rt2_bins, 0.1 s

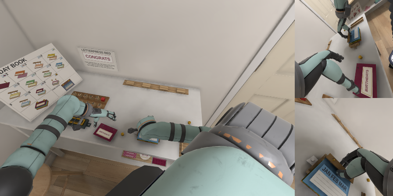R 307 -283 858, -2 0 -100, 61 -79 -1, 15, tips 13 26 104, 18 53 105, 4 53 105. L 457 -111 904, 0 0 -100, 27 96 0, 81, tips 13 10 103, 18 -89 104, 3 -90 105. Base. Head -40 49. Camera 63 -52 1500, 49 -42 -76, -64 -77 1

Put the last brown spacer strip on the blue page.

0 128 128 128 128 128 128 214 128 126 128 128 130 128 128 129 128 128 128 128 128 128 128 0 128 128 128 128 128 128 128 128 128 128 128 128 128 128
